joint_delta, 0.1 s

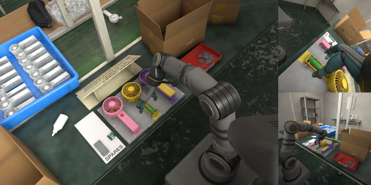R joints -6 11 -17 106 41 76 -117, 416 41 57, 0 0 -100, 0 100 0, 63, tips 14 -2 105, 15 84 105, 3 63 102. Torso joints 334. Base. Camera -3 350 922, 47 -31 -83, -66 -74 -10

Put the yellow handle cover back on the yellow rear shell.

R500500500500500500500517t500492499i502504500m500524504 B500500500
